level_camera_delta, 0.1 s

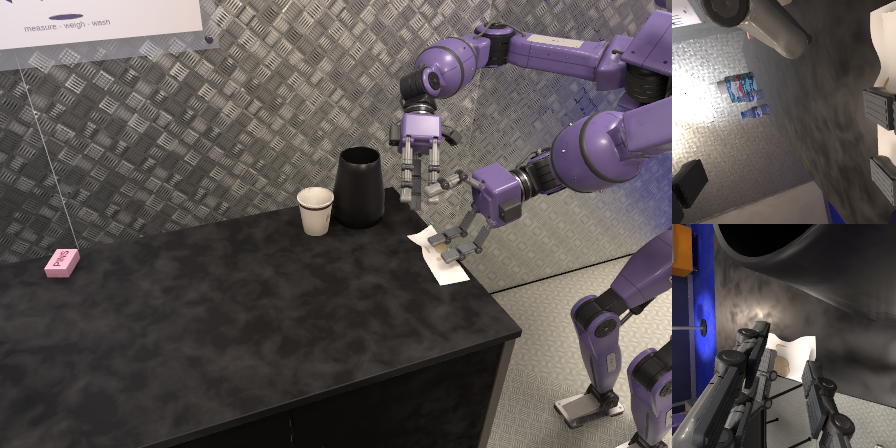R 168 592 950, -5 65 -76, -1 76 65, 38. L 178 577 833, -91 26 -32, 24 97 9, 128. Camera 1536, 0 57 82, 100 -1 0

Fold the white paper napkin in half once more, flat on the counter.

R500500500 L523495511497499508501
